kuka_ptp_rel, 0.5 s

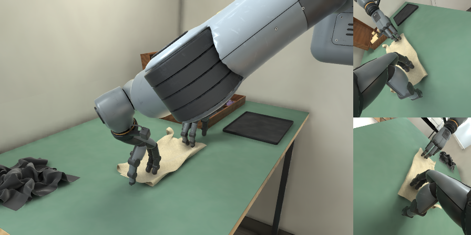R joints 81 46 -136 94 23 9 46, 466 -115 807, -1 -11 -99, 11 99 -11, 68, tips 17 4 124, 27 88 125, 6 89 124, -13 40 67. L joints 28 53 -55 96 82 -54 -57, 475 180 804, -1 10 -99, -2 99 10, 68, tips 17 -5 124, 27 -89 125, 6 -89 124, -13 -40 66. Torso joints 762. Base. Camera 42 745 1224, 48 -81 -34, -85 -52 4

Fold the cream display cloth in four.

R: PTP_REL {A1 -0.46, A2 -0.13, A3 0.16, A4 -0.42, A5 -0.01, A6 0.06, A7 -0.18}
R: GRIP(67.8)
L: PTP_REL {A1 0.00, A2 -0.26, A3 -0.08, A4 -0.43, A5 0.00, A6 0.09, A7 -0.25}
L: GRIP(67.9)
